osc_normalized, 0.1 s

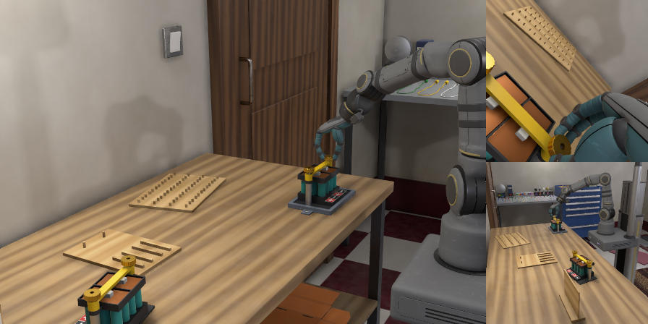R 451 -152 102, 0 0 -100, 100 -1 0, 17, tips 9 25 104, 20 53 105, 5 55 105. Base. Camera -134 1259 573, 49 -82 -30, -86 -51 -3

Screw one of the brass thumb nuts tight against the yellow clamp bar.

[0.000, 0.000, 0.000, -0.003, -0.006, -0.107, 0.95, 0.002, -0.015, 0.009, 0.000, 0.006, 0.003, 0.000, 0.010, 0.006, 0.000, 0.000, 0.000]
